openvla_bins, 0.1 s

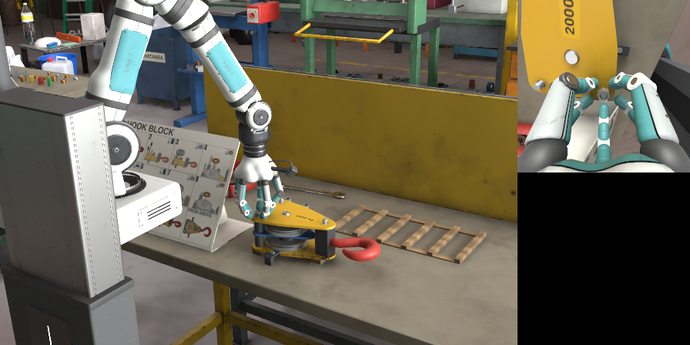R -3 94 1772, 4 93 35, -99 9 -12, 37, tips 0 -26 147, 25 -9 146, 15 22 146, -15 21 146, -25 -8 147. Base. Camera 833, -4 -93 -35

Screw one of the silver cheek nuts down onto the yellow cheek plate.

128 128 128 128 125 127 60 128 128 128 128 128 128 128 128 128 128 128 128 128 128 128 128 128 128
